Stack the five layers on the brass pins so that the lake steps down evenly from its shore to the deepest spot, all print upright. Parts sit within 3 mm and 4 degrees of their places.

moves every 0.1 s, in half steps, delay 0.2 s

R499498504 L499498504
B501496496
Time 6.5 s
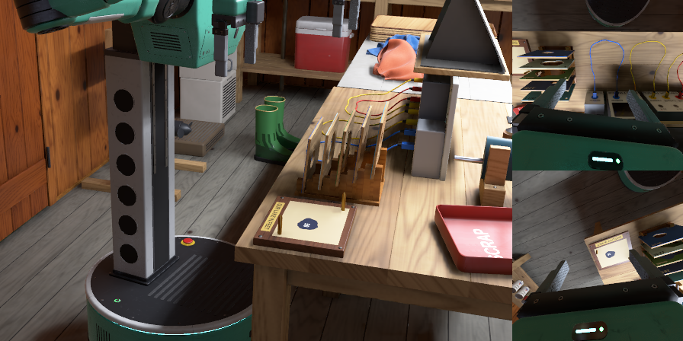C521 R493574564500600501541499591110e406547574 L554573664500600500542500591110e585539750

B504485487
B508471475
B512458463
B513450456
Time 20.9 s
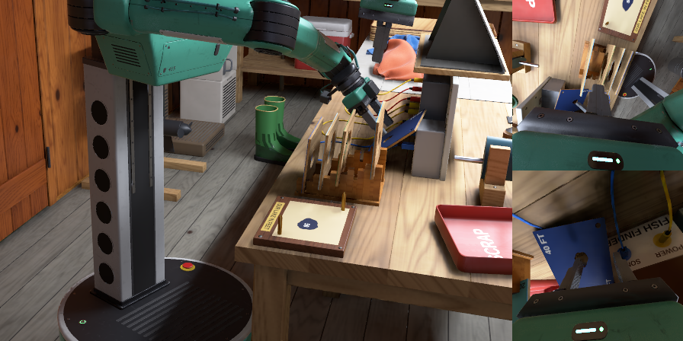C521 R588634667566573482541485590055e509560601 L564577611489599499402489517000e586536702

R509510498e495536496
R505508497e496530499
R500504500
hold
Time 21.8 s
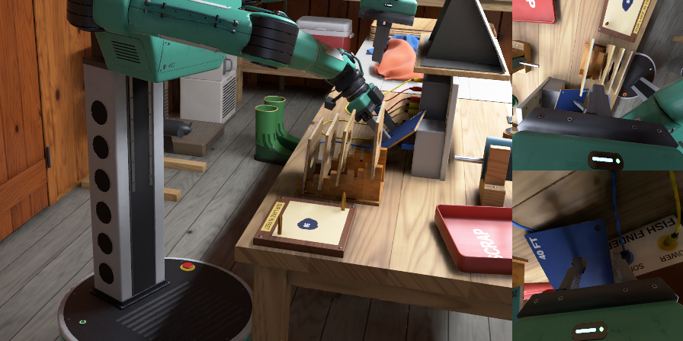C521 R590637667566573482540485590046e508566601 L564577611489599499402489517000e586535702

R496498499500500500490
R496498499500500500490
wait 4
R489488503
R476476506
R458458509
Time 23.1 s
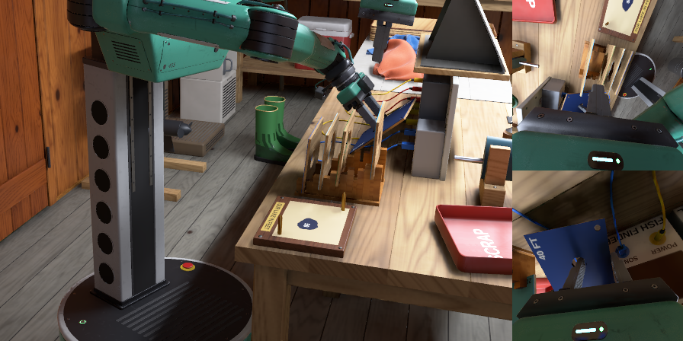C521 R578625670566573483539486591046e508558597 L564577611489599499402489517000e586535702

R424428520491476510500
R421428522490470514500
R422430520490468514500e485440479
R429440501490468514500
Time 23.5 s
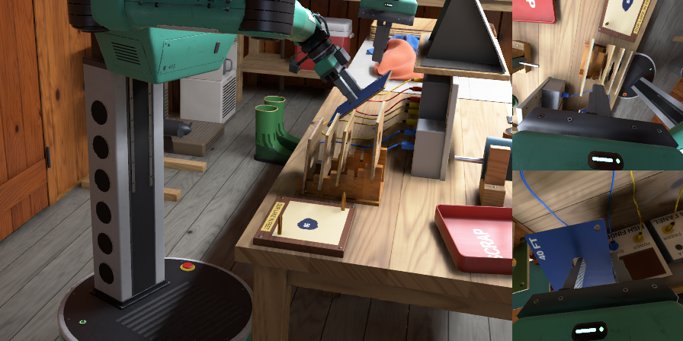C521 R561609674563577490523493597046e505547592 L564577611489599499402489517000e586536702

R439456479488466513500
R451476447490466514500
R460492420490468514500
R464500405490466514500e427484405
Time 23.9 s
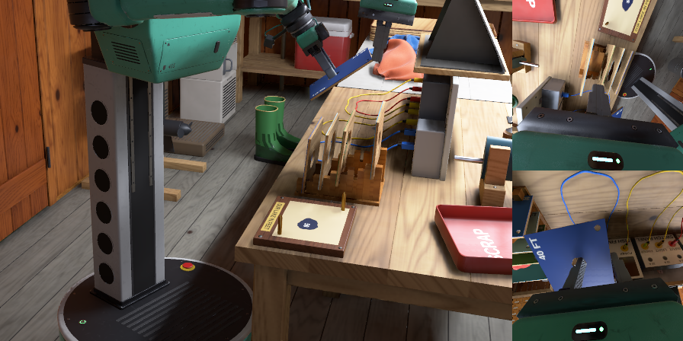C521 R548600670556583499499502600046e498537581 L564577611489599499402489517000e586536702

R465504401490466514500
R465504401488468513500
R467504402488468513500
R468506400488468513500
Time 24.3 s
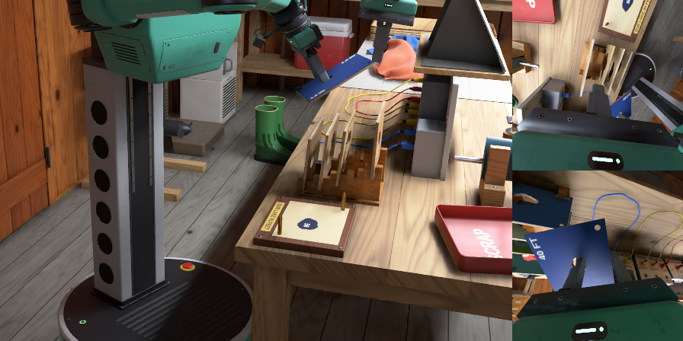C521 R542600651548588506476507597046e481535560 L564577610489599499402489517000e586536702

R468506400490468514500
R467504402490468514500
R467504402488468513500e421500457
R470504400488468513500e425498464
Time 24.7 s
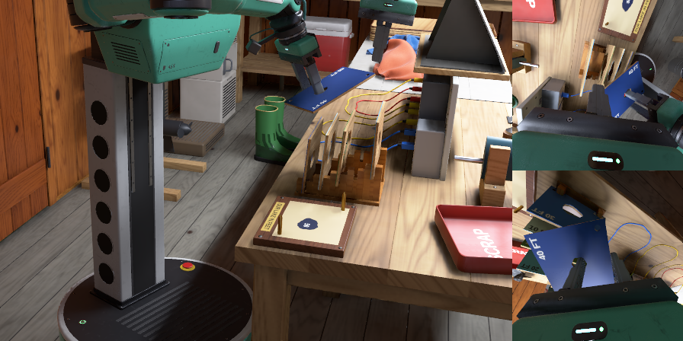C521 R534602625535593510449510585046e461536546 L564577610489599499402489517000e586536702

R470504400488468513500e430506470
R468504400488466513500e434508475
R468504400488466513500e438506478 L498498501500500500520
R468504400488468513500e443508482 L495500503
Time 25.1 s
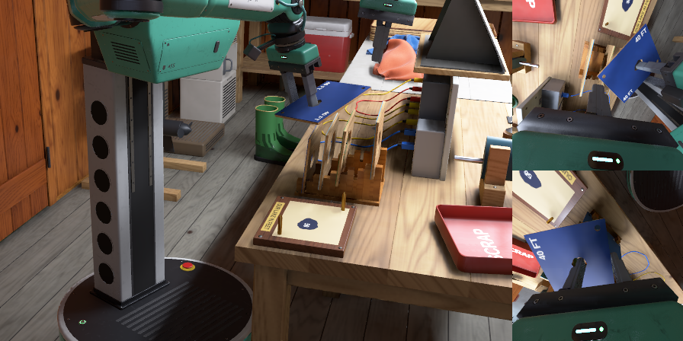C521 R528603606524597509430510571046e445536538 L564577610489599499402489517000e586536702

R470504400488468513500e450508486 L493508504
R472504401488468513500e459504491 L479524509501502498500
R473510405488468513500 L465540513
R481526420489468511500 L451556519501504498500
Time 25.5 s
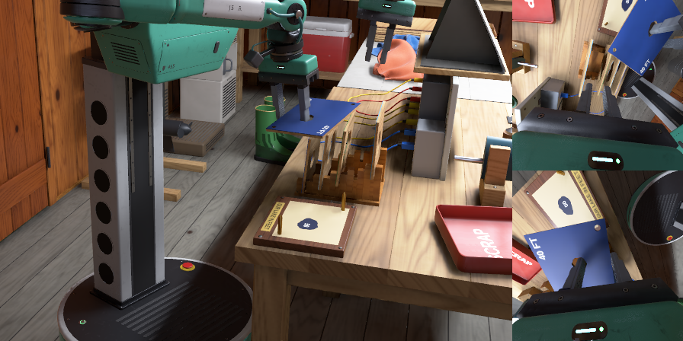C521 R521605582512599506414507550046e432537535 L563579611489599499402490517020e587537703

R491546435490472512500 L440570523501506496500
R505570454492480508500 L435578523503506497500
R517586469495488505500e533536501 L435576523502506499500
R519588478498494501500e536534504 L440570523501504498500
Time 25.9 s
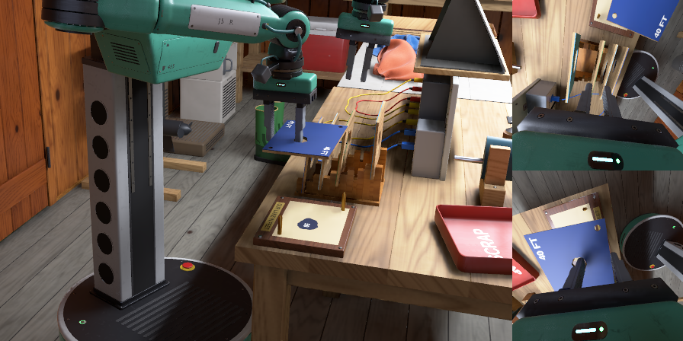C521 R518613565501600501404501529046e431542534 L551593615492600500402492521020e587543702

R517578484 L447560518501504498500
R511556491 L463542514501504498500
R507530496 L477522508
R502512501 L490508506
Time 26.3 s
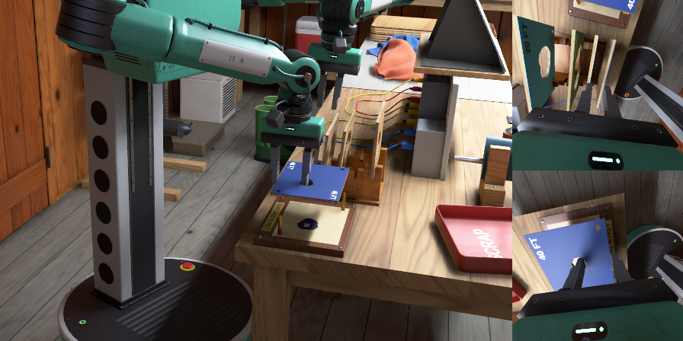C521 R522633560500600499403500525046e436549534 L538608619494600502403493524020e587549700

L496502505
R499498502 L499498504
hold
hold
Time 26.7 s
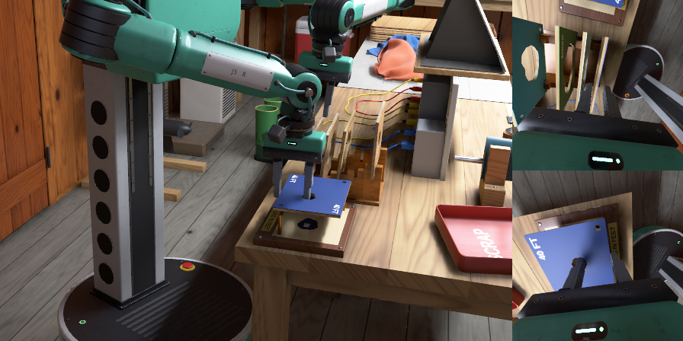C521 R522635559500600499403500525046e437551535 L537610619494600502403493525020e587550699

hold
R501496504
hold
hold
hold
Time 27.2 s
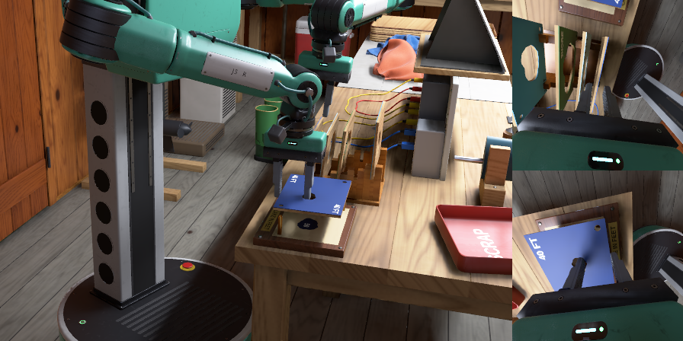C521 R522635560500600499403500526046e437551535 L537610619494600502403493524020e587550699

R499502502 L499506502
R499508502 L498512501
R501516502498500499500 L498522501
R499520502 L497532503
R499524504 L497538503
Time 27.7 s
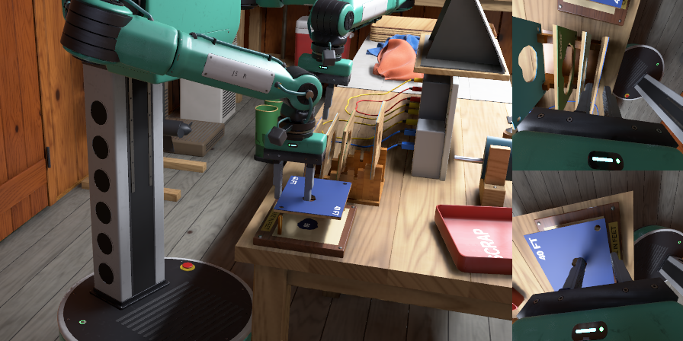C521 R522637560500600499403501525046e438552535 L537613619494600502403493524020e587551699

R499526502500502500500 L497540503
R499530502500500500500 L497534503
R499530502 L497524503
R499524504 L498510501
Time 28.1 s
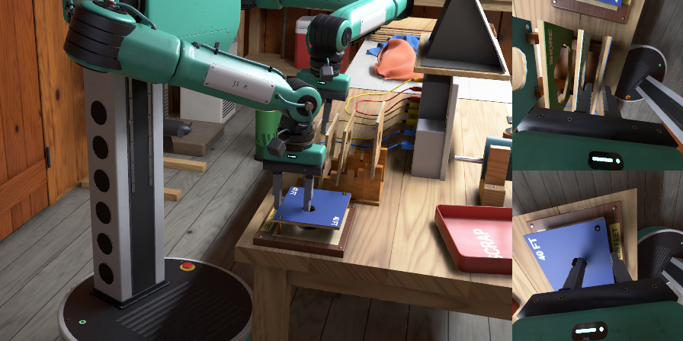C521 R522644560500600499403500526046e439555535 L536622619493600502403493524020e587556699

R501518504e512508503 L498502501
R499510502e510502503 L499500502
hold
hold
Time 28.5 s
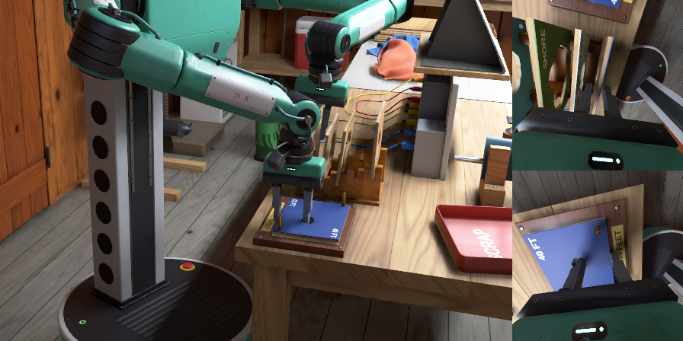C521 R522648560500600499404500526046e440557535 L536623619494600502403493525020e587557698

R499498502
L499498502501500498480
hold
hold
hold
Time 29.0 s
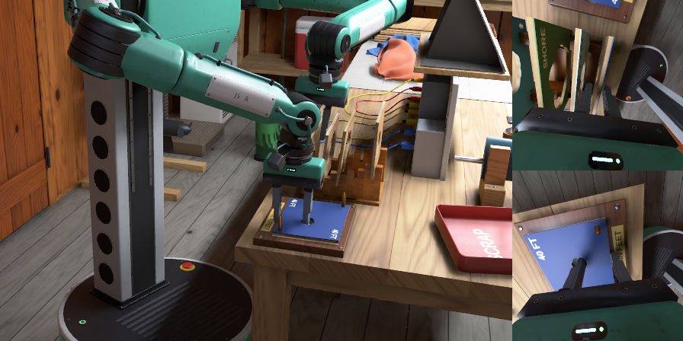C521 R522648560500600499404500526046e440557535 L536623619494600502403494524005e587557698

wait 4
L501498504
hold
hold
hold
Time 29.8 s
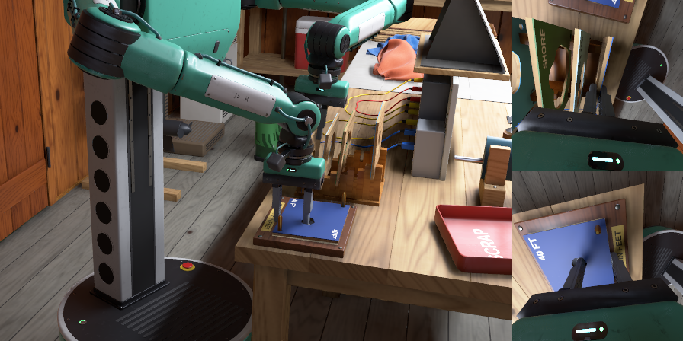C521 R522648560500600499404500526046e440557535 L536623620494600502403494525005e587557699

R499498502500500500510 L501484502
R499498502500500500508 L503464503
Re504502499 L504434501e501462502
R499496502 L504410499498500499500e499446504
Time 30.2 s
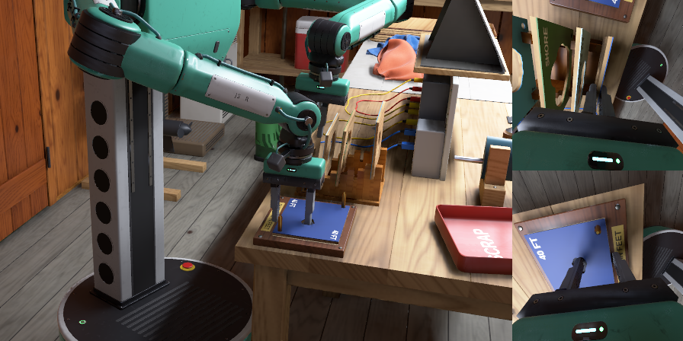C521 R522648560500600499404500526054e440557535 L537618620494600502403493525006e587555699

R499484502 L506398500e498444506
R499468502 L504392499e497450503
R499448504499498498500 L504394499e496454501
R496432507500496494528 L506398500e493450502
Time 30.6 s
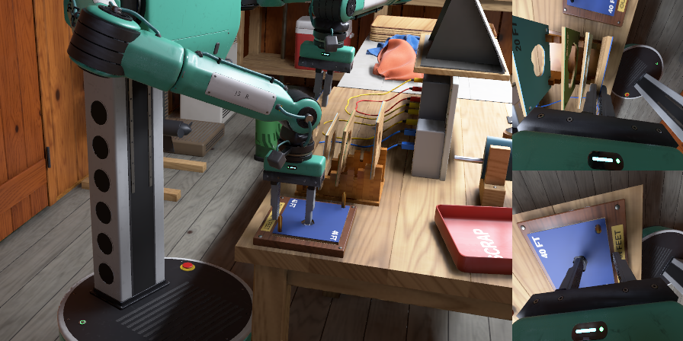C521 R522643560500600499403501526054e440555535 L538595619494600501403494525005e587543700

R495424511499494487500 L505410495501498502500
R494422515498492479500 L502430492501498504500
R493416519497488472500 L502458484500496508500
R490410522497486468500 L502480478501494513500
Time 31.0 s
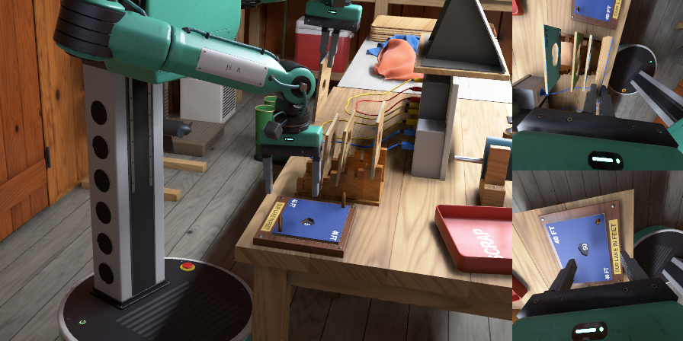C521 R522629562511599498403511522082e431548534 L539579618492600502403492524005e585534700

R491404524497486466500 L500494469501494517500
R491404524497486466500e435476501 L500500463501492519500
R491404524497484468500 L502502455500488521500
R491404526497484468500 L502500449501486525500
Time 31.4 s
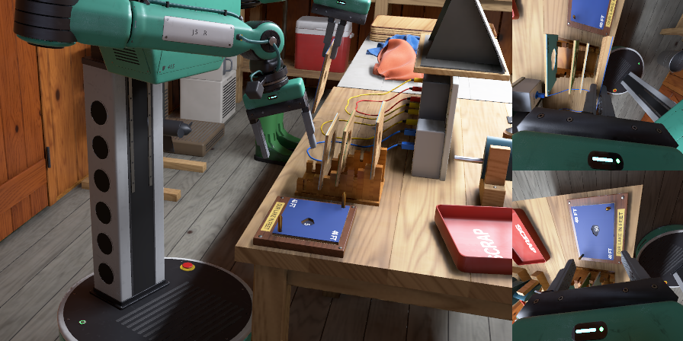C521 R520606567538592498408539509082e415543532 L540577609478597502404478517005e584536696

R491406524499486466500 L503500445500486529500
R492410523499486466500 L502500440500486531500
R492428521498486468500 L502500440500486531500
R496450515498486470500e454504508 L504500441500486529500
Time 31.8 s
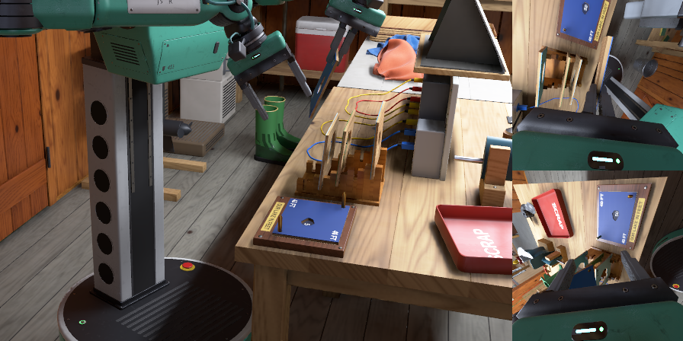C521 R518585572561579502421561499082e401542534 L540577596456590500410456507005e582543688

R501470511498490477500e469504506 L504498441502486530500
R502486507498494485500e485510502 L502498442502486530500
L504498449501488525500
L503496461499490518500
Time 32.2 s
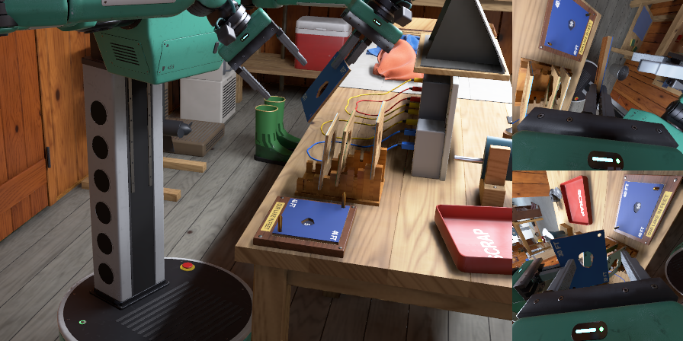C521 R518580573572570505431572493082e393543535 L541577582437578496423437497005e578550678

L500498479499494512500
R499498504 L500496494500496506500
hold
L499498502
